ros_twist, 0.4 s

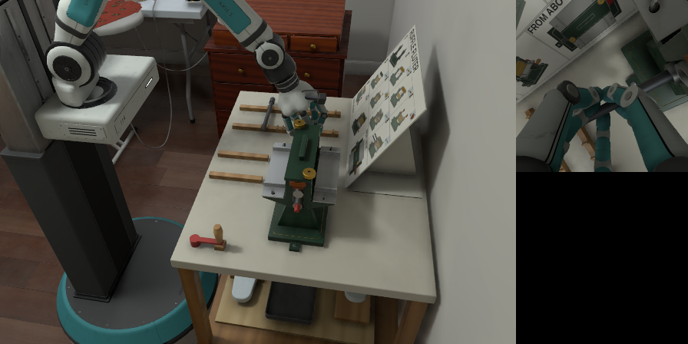R 646 58 102, 45 2 -89, -90 0 -45, 24, tips 0 -10 145, 10 -2 147, 13 21 147, -13 21 147, -10 -2 146. Base. Camera 718 -916 835, -17 72 -67, 98 19 -5

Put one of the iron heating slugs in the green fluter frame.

twist: {linear: {x: 0.000, y: -0.036, z: -0.009}, angular: {x: -0.18, y: 0.02, z: -0.04}}
gripper: {position: 0.009}
thumb: {thumb_x: 0.000, thumb_y: 0.000, thumb_z: 0.000}
index: {index_x: 0.000, index_y: 0.000, index_z: 0.000}
middle: {middle_x: 0.000, middle_y: 0.000, middle_z: 0.000}
ring: {ring_x: 0.000, ring_y: 0.000, ring_z: 0.000}
little: {little_x: 0.000, little_y: 0.000, little_z: 0.000}
cmd_vel: {linear: {x: 0.000, y: 0.000}, angular: {z: 0.000}}
